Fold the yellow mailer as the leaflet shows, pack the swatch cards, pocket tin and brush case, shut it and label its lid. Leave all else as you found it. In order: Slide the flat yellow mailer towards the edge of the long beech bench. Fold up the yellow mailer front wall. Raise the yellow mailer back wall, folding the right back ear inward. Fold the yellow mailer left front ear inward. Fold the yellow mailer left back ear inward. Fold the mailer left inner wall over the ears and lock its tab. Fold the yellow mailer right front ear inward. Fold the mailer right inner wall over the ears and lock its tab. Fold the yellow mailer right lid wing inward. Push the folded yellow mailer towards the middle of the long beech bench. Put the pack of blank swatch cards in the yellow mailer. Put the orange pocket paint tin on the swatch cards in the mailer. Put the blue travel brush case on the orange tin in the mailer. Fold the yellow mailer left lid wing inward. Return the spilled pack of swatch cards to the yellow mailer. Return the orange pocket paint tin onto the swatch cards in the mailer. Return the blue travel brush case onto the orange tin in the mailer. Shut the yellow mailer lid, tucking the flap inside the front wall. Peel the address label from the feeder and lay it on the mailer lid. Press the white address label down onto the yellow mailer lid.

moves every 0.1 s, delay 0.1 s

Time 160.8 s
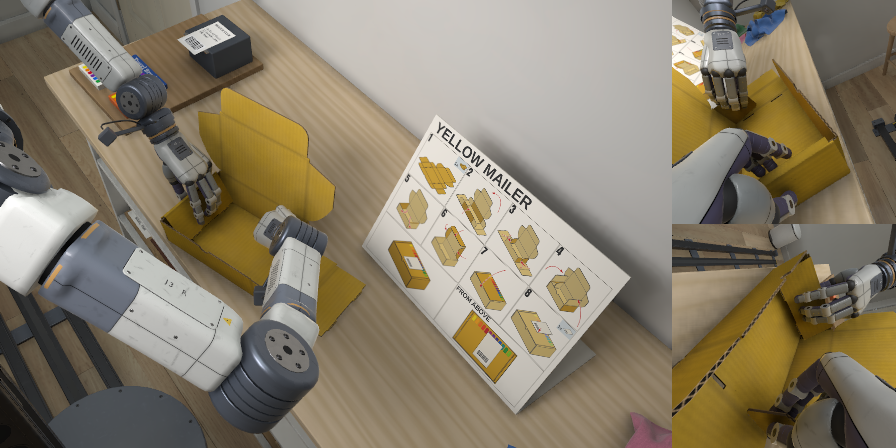C550 R480744445532586539422500562002t515537625i521552626m504555626r487553622l472554609e482667340 L428746473498599488421506561035t515456622i529403627m504410625r488407622l484467570e357652533

R501505499502500499500t502517494i499492497m500498498r501496498 Lm500497500l498501497
R500508498503500498500t503526488i499488494m500496496r501495498 Lm499496500l498501495
R500509497503500498500t504526488i499487494m500495497 Lm499495500l499501494
R500508497502500499500t504526488i499485493m500494497r501495498l500499500 Lm500499500
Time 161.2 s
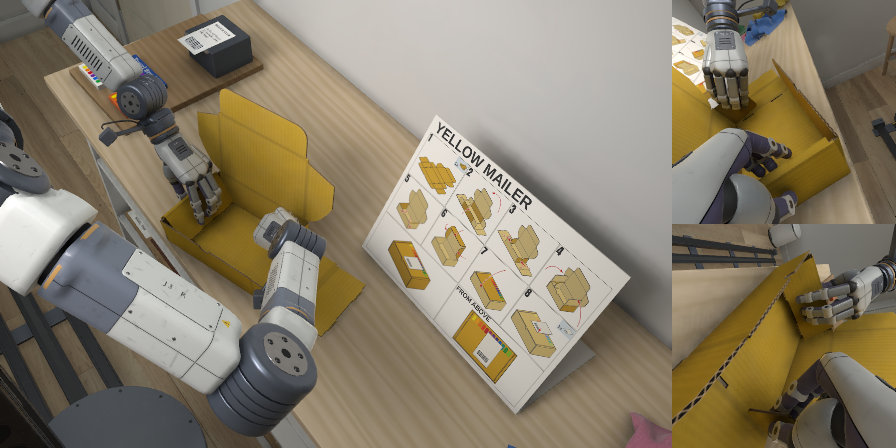C550 R480745444533585541422500562000t515539624i521551626m504553625r487553622l472550609e482668338 L429746472497599488421505561037t515457623i529403627m504407625r488407622l483467567e358653532

R500508498501500499500t504525489 Lm500501500l500500501
R500509498501500499500 Lm500503500l500500507
R500508498m501495498
Ri492486494m501496499l501499499
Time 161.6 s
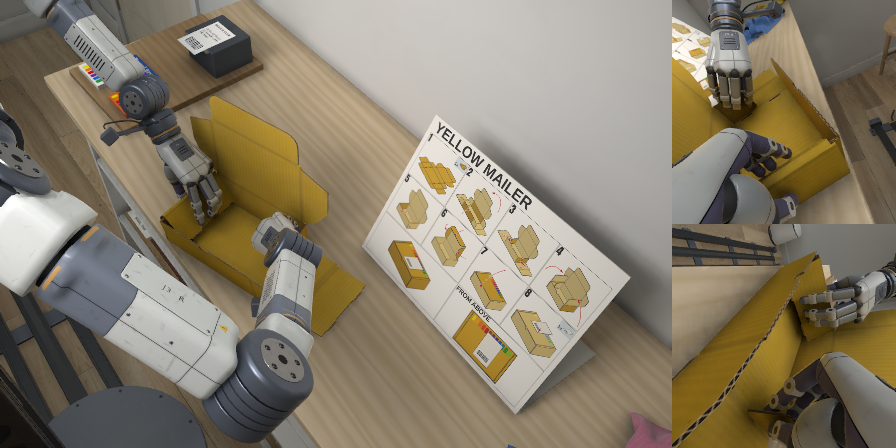C550 R480746444535582545421500562000t515538624i527549625m504552624r488552622l472549609e481669337 L429746472496599488422504562038t515458623i529403627m504406625r488407622l483468564e358652532

Ll498498503
Ll497496503
Ll496496503
Rt505527489i496484493l503500500 Ll497496504
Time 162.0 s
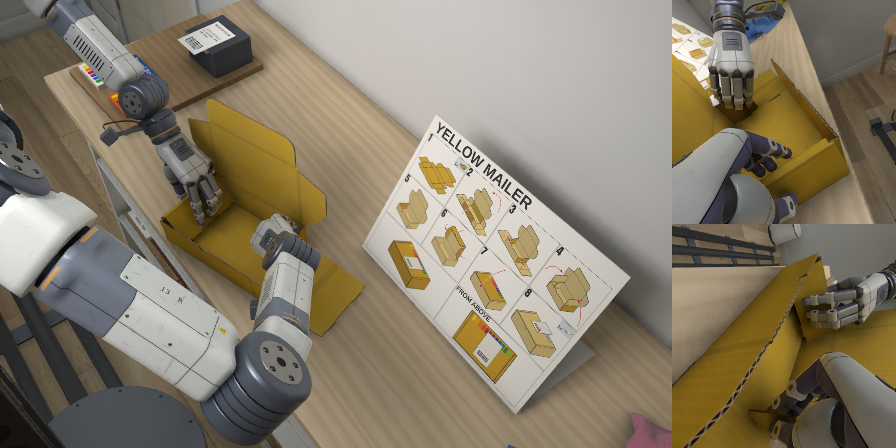C550 R479747444535582545421500562000t514539624i524550626m505552625r488552622l472549609e480669337 L429746472496599488422504562037t515457623i529403627m504408625r488407622l483468567e358652532

Ll498497505
Ll500499505
Rt506526488i501485493 Ll501500504
Li493494498m500512500r499512500l502502502
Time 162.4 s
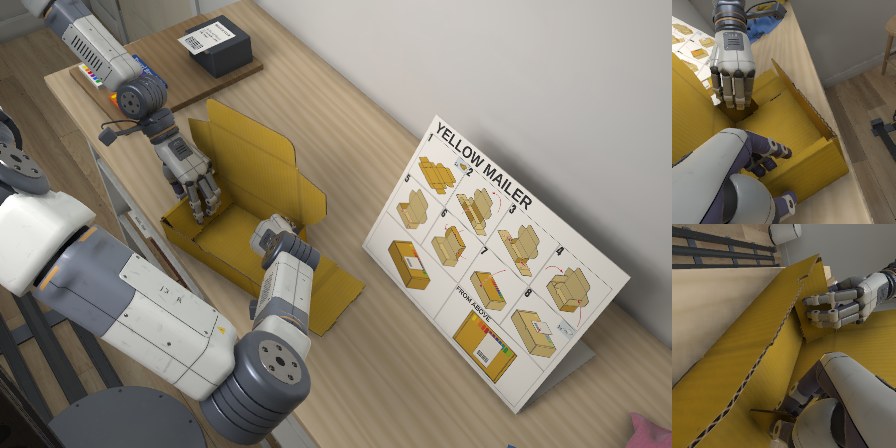C550 R479747443535582545421500562000t513539624i518551626m505552625r488553622l472549609e480669337 L428746473497599488421505561036t515456623i529403627m504408625r488407622l482466568e357652533

Li493507501m500512501r498515501l502503501
Li495518502m499509502r498513501l501503500
Li499518502m499508503r499512501l499502499
Li500518500m499508502r500512500l496499498
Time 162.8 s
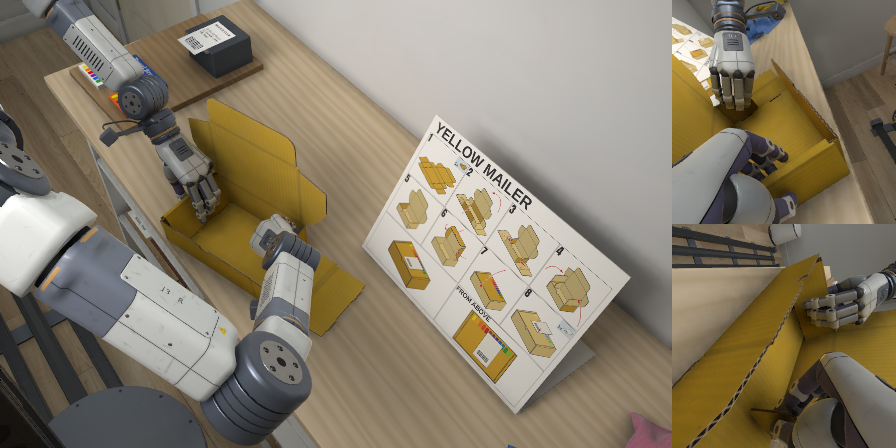C550 R479747443535582545421500562000t514540624i518551626m505553625r488553622l472549609e480669337 L429746472496599488422505562029t515458623i522409628m503418626r486420622l486469569e358653532

Li499518499m500511501r500512500l495497500
Rt507525489m500495497 Li499518498m501514498r500513498l495496502
Li499517497m501514497r501514497l496496503
hold
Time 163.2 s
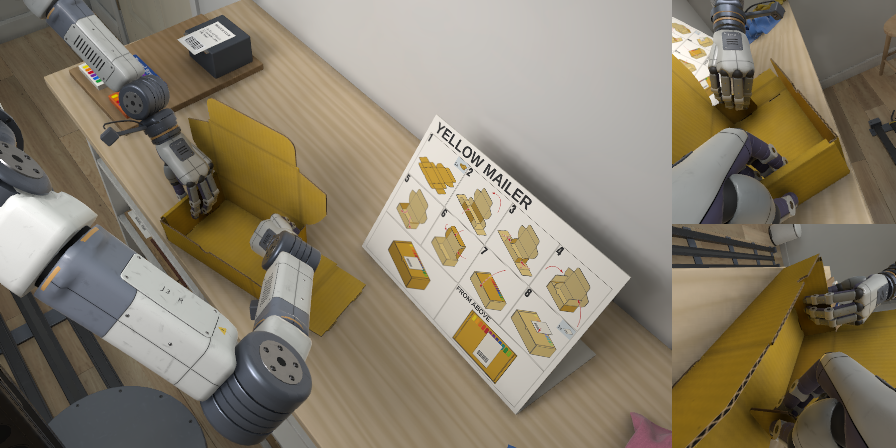C550 R479747444535582545421500562000t514540624i518552626m505553625r488553622l472549609e480669337 L429746472496599488422504562014t515457623i522429628m503429628r486431623l481468565e358653532

Li499514497m502515495r502508498l503499505
Lt500495498i498517495m502516493
hold
Lt500493498i499515496m501513495r501505499l502497508
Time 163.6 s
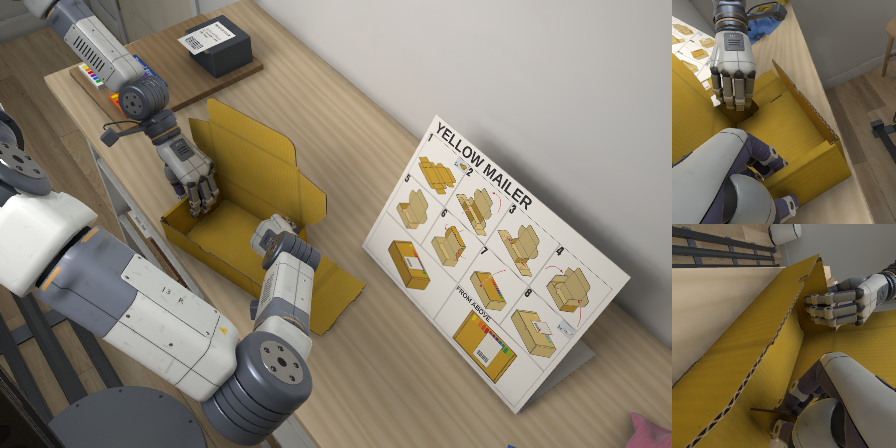C550 R479747443535582545421500562000t514540624i518551626m504553625r488553622l472549609e480669337 L429746472497599487421505561011t515459624i522433628m504433627r486434623l482468565e358653532

Lr501505499l500496510
L495508501499500503500t500495499m500513495r501507498
L495508501499499501500
L495507501499499500500
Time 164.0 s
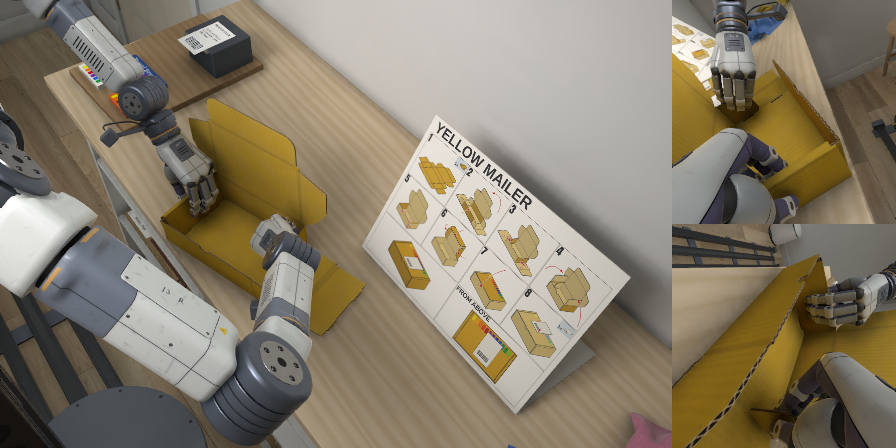C550 R479747443535582545421500561000t514540624i518551626m504553625r488553622l472550609e480669337 L429746472498599487421506561011t515460624i521434627m505434627r487434623l486468569e358653532

L495506501499499499500
L496505501l496501497
L497505501499500502500r501505498l496502494
Lt501495499r501506498l497503492
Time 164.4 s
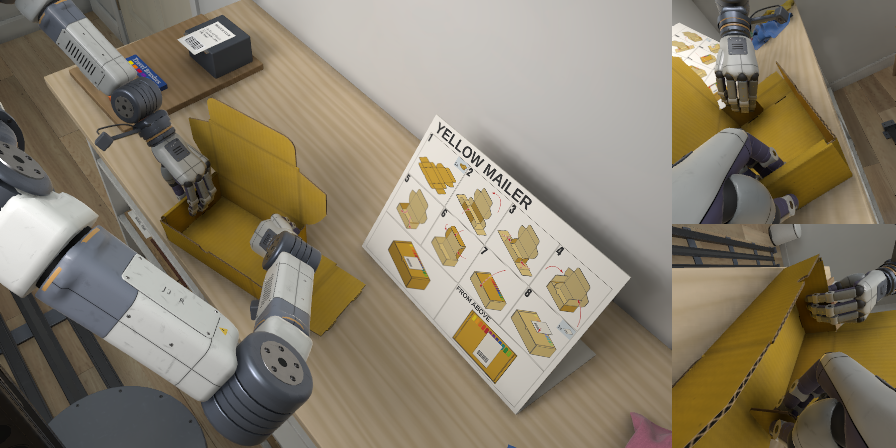C550 R479747443535582545421500561000t514540624i518551626m504553625r488553622l472550609e480669337 L429746472503599488421510560006t514459624i521438627m504438626r487438622l484466572e354655532

Lr501506498l497502493
Lt501494498m500507497
L497504501500499503500l500500501
L498505500500499505500
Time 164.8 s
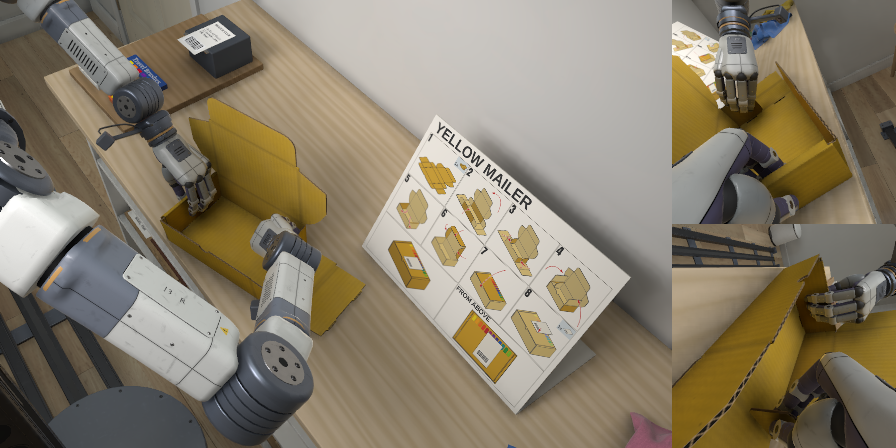C550 R479747444535582545421500561000t514540624i518551626m504553625r488553622l472550609e480669337 L429746472502599487421509560005t514459624i521440626m504440625r488440621l480469562e355654532

Rt508525489i501484493m500496498l501499499 L499507499500500507500
L499508499499500508500l502497508
L498509499498500508500i499510497l502496509e514497499
Ri496486494l501500500 Li499511496
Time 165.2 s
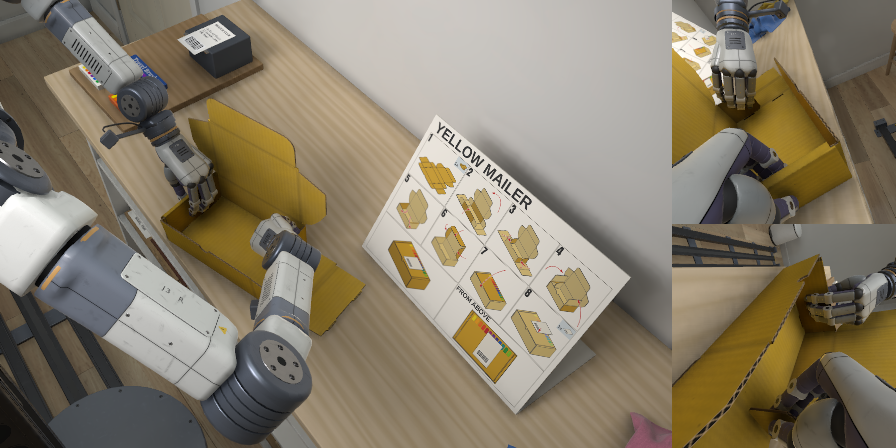C550 R479747444535582545421500562000t515539624i523551626m504553625r488553622l472549608e480669337 L429746472496599487420505560005t514460624i521440626m504440625r488440621l482470563e357654532

Li499512496l499496510
Ll497497509
Ri501483492l502500500 Ll495498508
hold
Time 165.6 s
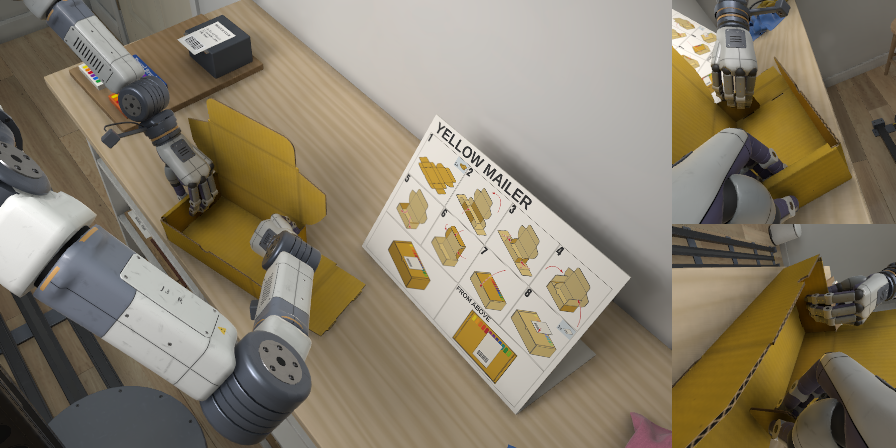C550 R479747444535582545421500562000t515540624i517552626m504553625r488553622l471549609e480669337 L429746472496599487420504559005t514460624i520440626m504440625r488440621l488468567e359653532

hold
R501503500 L498506499499501503500
R499502499500501500500 L498503499501502501500
R494502495500503500500 L495502499500504501500
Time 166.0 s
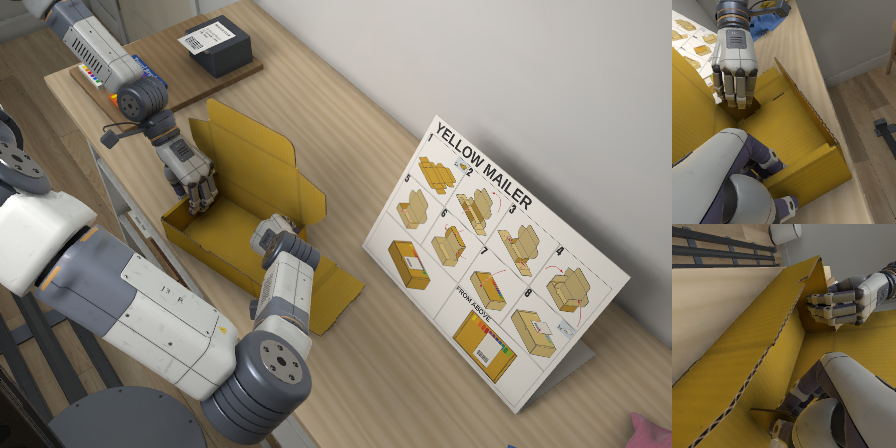C550 R479747444535582545421500562000t515540624i517552625m504553625r488553622l472549609e480669337 L429746472497599488420505559005t514460624i520440626m504440625r488440621l484469568e358653532

R487502490500506500500i502482492 L491502498499506502500l498498499
R479502484500509501500 L487502497499509503500l498498498e509489503
R473502481500510501500 L484502495499511503500l498498498e508492502
R470503479499511501500t505525489i497486494m500496499 L483502495499511502500l498498500e503494502
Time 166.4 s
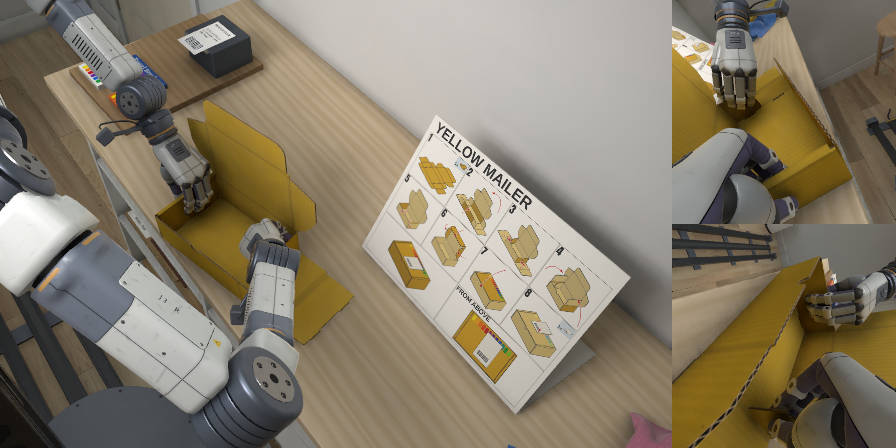C550 R473746440539582542427500568000t516539624i523551626m504553625r488553622l473549609e477670332 L426746472496599489425505566005t514461624i520441626m504441625r488440621l482467566e358651533

R470504479499512500500 L484502496499512502500t502491497l499499502e497499501
R471503480499512500500 L485502497500512502500l500499505e495502500
R472503481499512500500t505524490i500482492 L485502497500511502500
R475503484500510500500 L486502496500510502500
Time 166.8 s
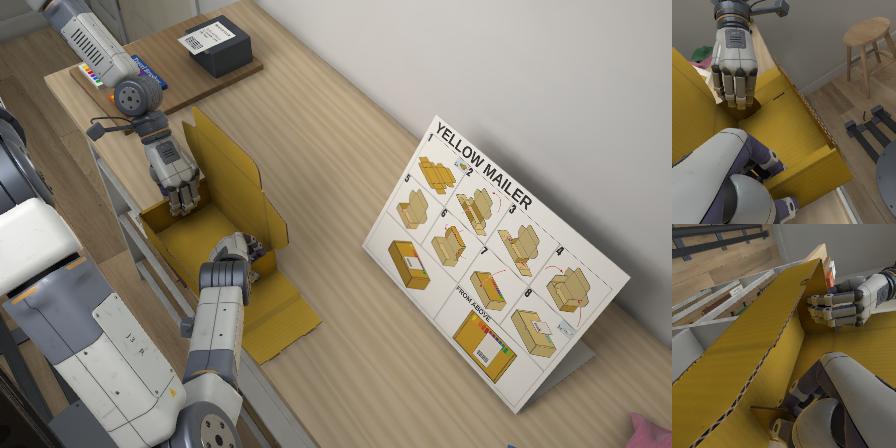C550 R462747431545582535438500579000t515540624i518552626m504553625r488553622l472549609e461678321 L421746471495599490436504577005t514461624i520441626m504441625r488441621l482467567e358650534

R478503485500509500500 L488502496499509502500l500501502
R482504488499507501500i497485494l499500500 L491502497499507502500
R487505491499506501500t504525489i496487494 L493502498499505502500l500502502
R493505495 Lt502490497l500501503
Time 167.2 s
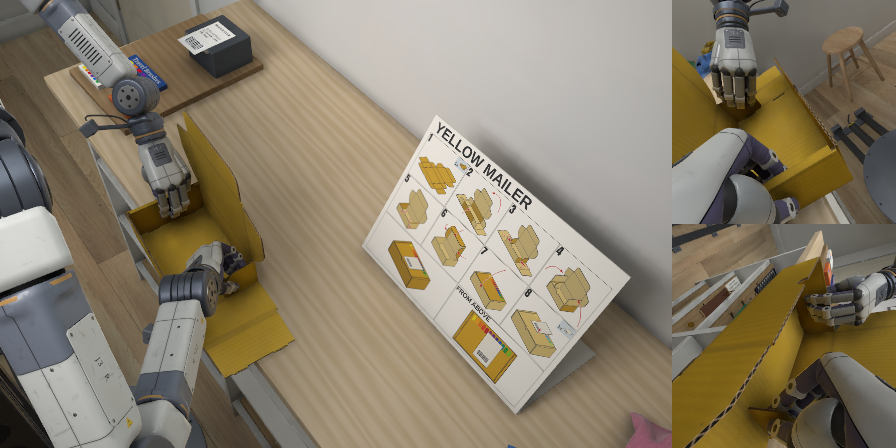C550 R454746426549582531447500585000t516539625i524551626m504553625r488553622l472549609e446683314 L417746469493599490445504583006t514462624i520442626m504441625r488441621l483468568e356651533

R497505497 L497502499500502502500
Ri497486494l501500500 Lm500504498l499498502
hold
hold
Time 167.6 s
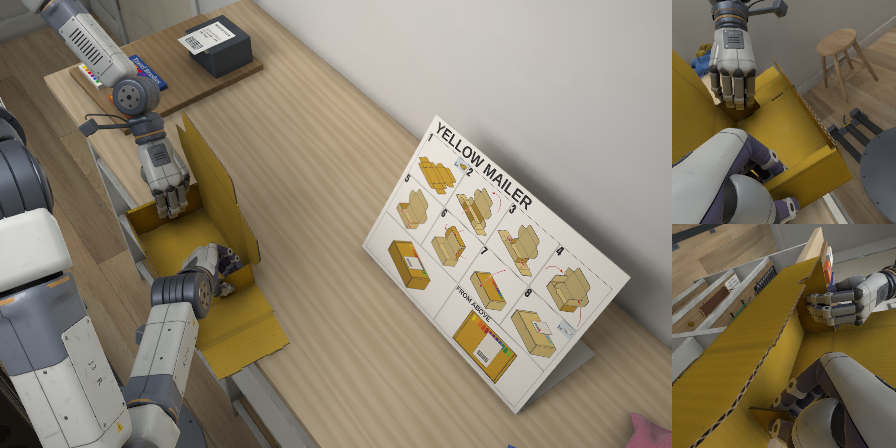C550 R453747426549582530449500586000t516540624i523551626m504553625r488553622l472549609e442684313 L416746469493599491447504585005t514462624i520442626m504441625r488441621l482469568e356651533

L499502499502500500500t501495499i500505498m500502499r500502499l500499500
L500502498505501497500t500501500i500501500m500501500r500501500l500501501
L499502498506501493500t500502500i500498500m500498500r500498500l500500502
L498501498506500489500t500504500i500496500m500496500r500495500l499499502
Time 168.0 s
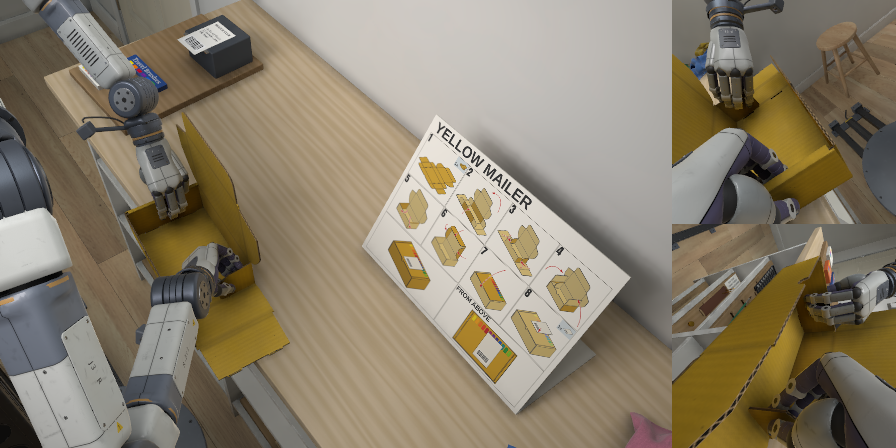C550 R453747426550582530449500586000t516539624i524551626m504553625r488553622l472549609e442684313 L416746469496600495447502585007t514464625i520442626m504441625r488441621l482469569e357650534

L497500498507500487500t500511499i500489499m500489500r500490500l497492518
Ri495485493r500495497l502500500 L498498497507500486500t501523499i500479499m500481500r500480501l495474535
L499493498506500488500t501521500i500481500m500483501r500484501l494464535
L499489499504500493500m500488500r500488500l494457525
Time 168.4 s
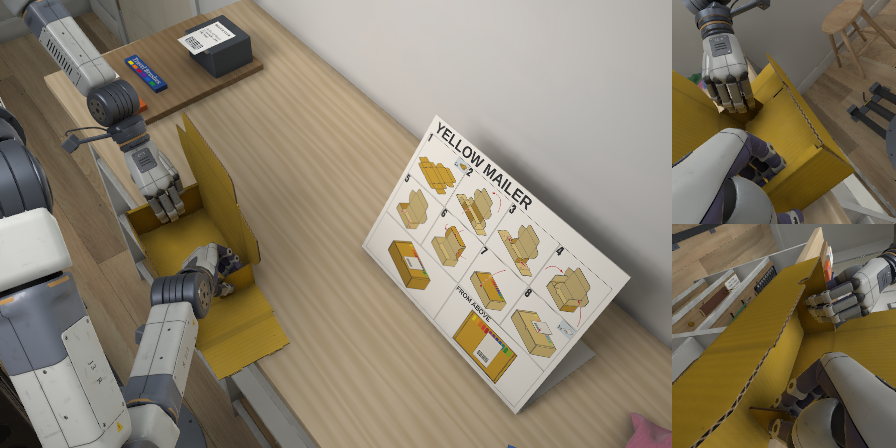C550 R452747426549582530449500586000t515540624i519552626m504553625r487553622l473550609e442684313 L416745469515599505448504585037t514479624i520426625m504427625r488427622l479459593e350652533

Ri502481492m501496498r500498499l500501500 L501484499499500501500i501496500m500495500l494458510
L506475497494499508500m500498500r499497500l496466501e518475509
Rt504523490i502479491m500498499r500501501 L513470490493491512500l496469496e519484506
L518473483494481513500l499494498e511505498
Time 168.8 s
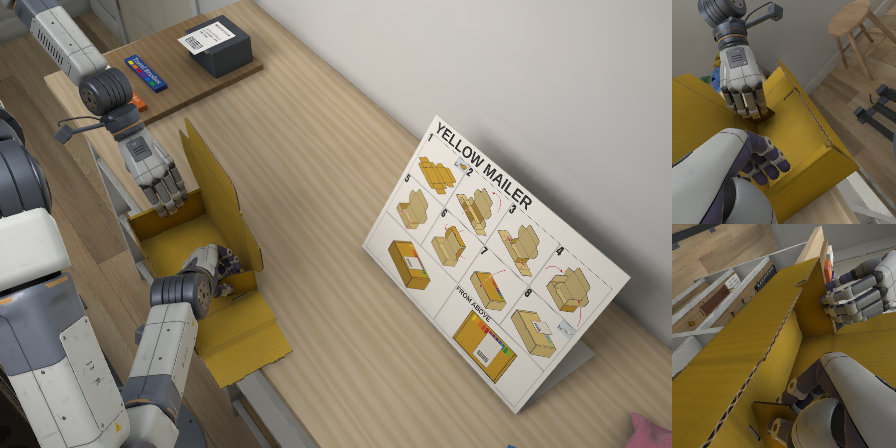C550 R453747425550582529449500586000t517540624i522553626m504551625r487549620l473550609e442683313 L417737468512599502445505584055t514488624i521419625m504418625r488418621l472412609e346649534

Ri497481491 L519484477496474509500l501506501
L520498478498471504500l501509502
L519519481499474501500
L517537486500480500500
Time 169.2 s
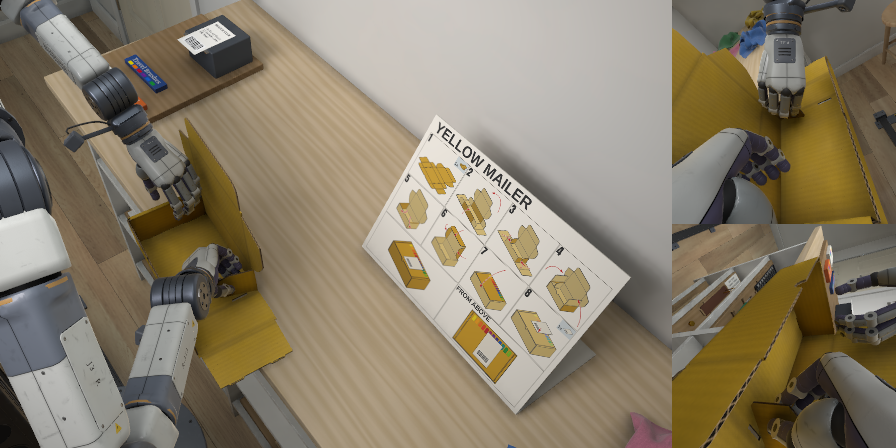C550 R453747425550582529449500586000t517540624i523553626m504551625r488549620l473551609e442683313 L424732459501600499419501559055t514488624i521419625m504419625r487418622l472415609e349657531

L510547493501489500500
L504548498501496501500
L500540503501500502500
L500530505502501502500
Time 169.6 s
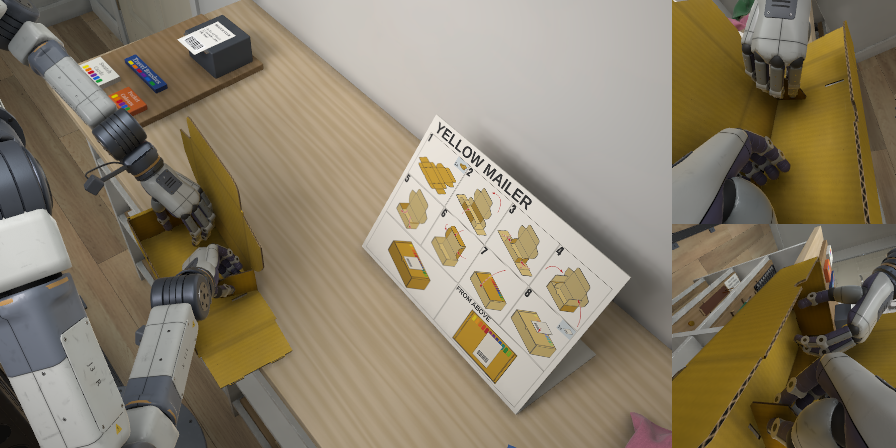C550 R453747425550582529449500586000t517540624i523553626m504551625r488549620l473551609e442683313 L428750456500600500412499547054t515488624i521419625m504419625r487418622l473416609e349673522

Rt501523490r500499500 L500516504
Lt500499500e504502499
Li500498501m500498501
Lt500498500
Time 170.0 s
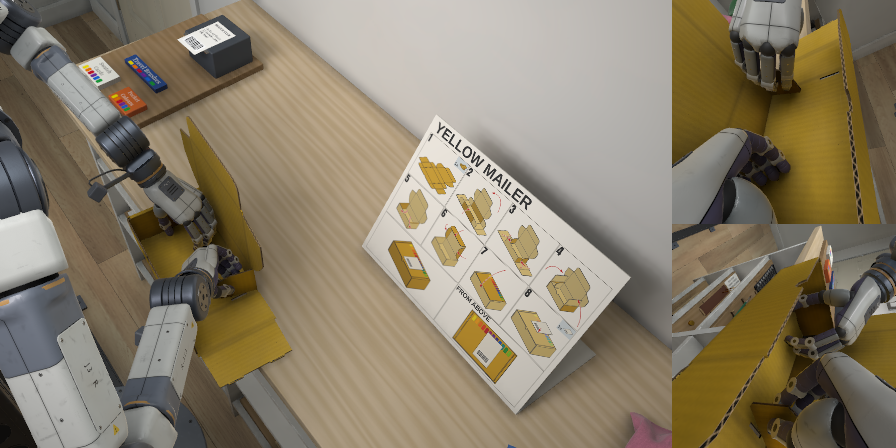C550 R453747425550581530449500586000t517540624i523553626m504551625r487549621l473551609e442683313 L428752456500600501412499548054t515489624i521421625m504420625r487418622l473417609e351674521

Li500497501m500497501
Rt503533482i495475487m501495497r501497499e506499501 Lt500497500
Rt503536480i495473486m501494497l500499500e516495502 Li499496501m500496501l499499500
Rt503537479i495472485e524491504 Lt500496500
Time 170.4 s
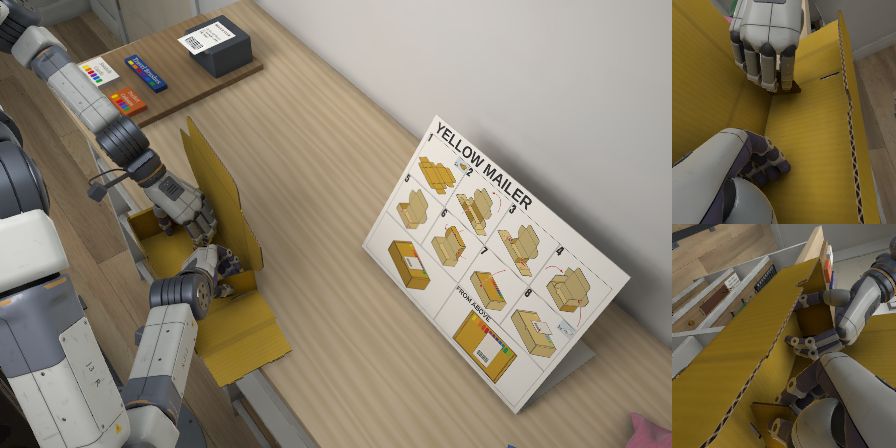C550 R453747425550581530449500586000t517540624i522553626m504551625r488549621l473551609e443683313 L428752456500600501412500548054t515489624i521421625m504420625r487418622l473417609e351674521

Rr501497498e526490505 Li499495501m500495501
Rl500499500e526490506 Ll498499500
Re526490507
R501503500t501521491i498483493m500497498r500498499e521491506 Lt500495500i500494501
